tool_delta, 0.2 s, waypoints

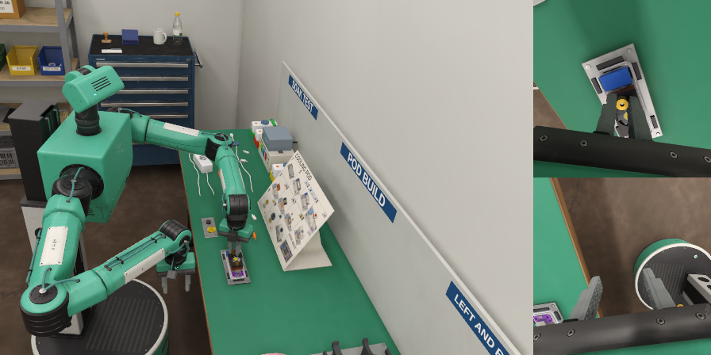R -178 1055 980, 1 100 0, -97 1 -23, 55. L -11 1112 1227, 0 100 0, 96 0 -29, 15. Base. Camera 1167, 5 54 84, 100 -10 0

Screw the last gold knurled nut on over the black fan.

R500500500 L500500500500500538497 B500500500
